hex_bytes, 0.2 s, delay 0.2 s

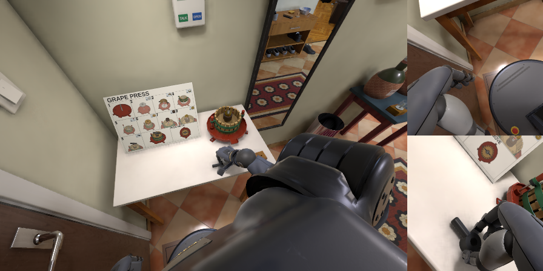R 75 723 368, 0 100 0, -55 0 83, 15, tips 15 23 125, 16 62 126, 7 44 73, -10 40 64, -21 39 58. L -216 683 -58, 37 87 -32, 45 -47 -76, 96, tips 15 12 123, 21 -106 124, 4 -106 125, -13 -107 122, -28 -104 102. Base. Head -39 53. Camera 743, -2 80 60, 100 2 0

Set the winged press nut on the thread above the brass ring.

7FD8037DD800800800FF78008008008008008008008017F48017FF7F4800800800800800800800800800000800800800800800800800800800800800800800800800800800800800800
